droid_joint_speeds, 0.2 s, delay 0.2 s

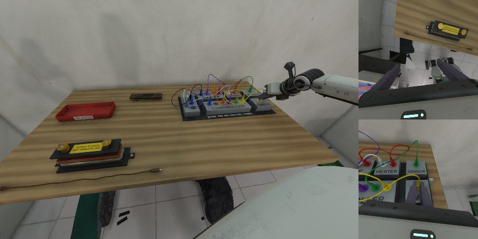R joints 73 99 -84 84 -105 37 28, 458 -739 67, 61 -37 -70, -52 -85 -1, 12. L joints -19 136 36 92 133 -96 27, 410 327 287, 0 0 -100, 0 -100 0, 128. Torso joints 323. Base. Head -29 42. Camera 142 -38 440, 66 -36 -66, -48 -88 0

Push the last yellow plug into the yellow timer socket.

[-0.04, -0.04, -0.04, -0.08, 0.09, -0.05, -0.06, 1.00, 0.00, 0.01, 0.00, -0.01, 0.00, 0.00, 0.00, 0.00, -0.001, 0.000, 0.000, 0.00, 0.00, 0.00]
